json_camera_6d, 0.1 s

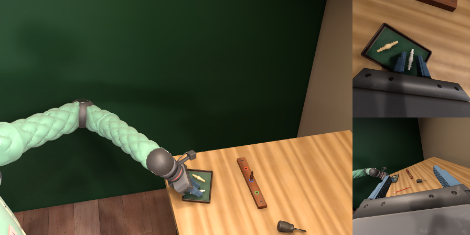R 309 327 980, 12 -57 81, 99 10 -8, 110. L 74 254 1531, 61 53 59, 20 61 -76, 28. Camera 1981, -1 -78 -63
{"right": {"position": [0.309, 0.327, 0.980], "rotation": [0.040, -0.817, -0.576, 0.992, 0.103, -0.076], "gripper": 0.110}, "left": {"position": [0.074, 0.254, 1.531], "rotation": [0.765, -0.585, -0.269, 0.201, 0.613, -0.764], "gripper": 0.028}}

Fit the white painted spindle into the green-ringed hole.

{"right": {"position": [0.309, 0.327, 0.980], "rotation": [0.039, -0.817, -0.575, 0.992, 0.101, -0.077], "gripper": 0.110}, "left": {"position": [0.074, 0.254, 1.531], "rotation": [0.765, -0.586, -0.268, 0.201, 0.613, -0.764], "gripper": 0.002}}
